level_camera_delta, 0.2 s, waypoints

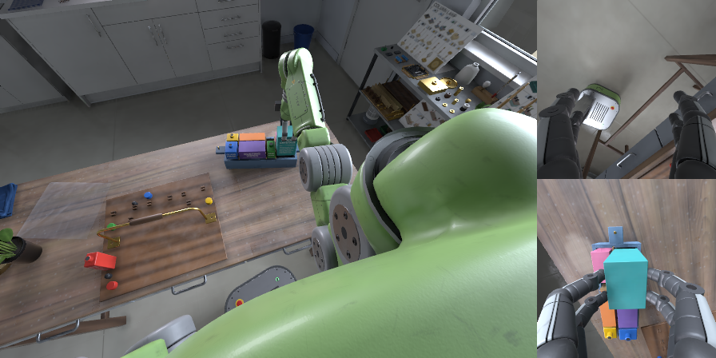R 74 583 545, -1 100 0, 3 0 -100, 52, tips 18 -34 146, 18 34 146, -18 34 147, -18 -34 146. L -532 651 -338, 0 100 0, -84 0 55, 126, tips 18 74 147, 18 -74 147, -18 -74 147, -18 74 147. Base. Head -30 60. Camera 775, 0 87 50, 100 0 0

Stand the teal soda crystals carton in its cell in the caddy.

R499503499500500500485t500508499i500488498m500488498r500513497 L500500499 B500500500
